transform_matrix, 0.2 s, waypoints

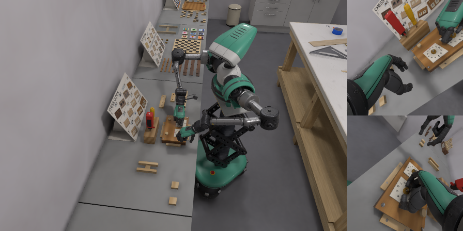R 374 118 905, 2 -2 -100, 22 97 -1, 13, tips 17 27 106, 18 67 108, 7 43 73, -10 41 64, -22 40 57. L 395 352 994, 0 0 -100, -91 42 0, 44, tips 15 -17 124, 24 -77 125, 7 -77 125, -10 -40 66, -21 -39 59. Base. Camera 661 1355 2155, -14 -72 -68, -98 18 1
right matrix: -0.974 0.224 0.023 0.374 0.224 0.974 -0.017 0.118 -0.026 -0.012 -1.000 0.905; gripper: 0.013; thumb: 0.017 0.027 0.106; index: 0.018 0.067 0.108; middle: 0.007 0.043 0.073; ring: -0.010 0.041 0.064; little: -0.022 0.040 0.057
left matrix: -0.424 -0.906 0.004 0.395 -0.906 0.424 -0.003 0.352 0.001 -0.005 -1.000 0.994; gripper: 0.044; thumb: 0.015 -0.017 0.124; index: 0.024 -0.077 0.125; middle: 0.007 -0.077 0.125; ring: -0.010 -0.040 0.066; little: -0.021 -0.039 0.059
base: 0.000 0.000 0.000

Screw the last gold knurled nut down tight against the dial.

right matrix: -0.995 -0.097 0.020 0.376 -0.097 0.995 -0.005 0.119 -0.019 -0.006 -1.000 0.906; index: 0.017 0.067 0.108; middle: 0.007 0.043 0.074; ring: -0.010 0.040 0.065; little: -0.022 0.040 0.058
left matrix: -0.424 -0.906 0.003 0.395 -0.906 0.424 -0.003 0.352 0.002 -0.004 -1.000 0.993; thumb: 0.015 -0.018 0.124; index: 0.024 -0.076 0.125; ring: -0.010 -0.040 0.065; little: -0.021 -0.039 0.060
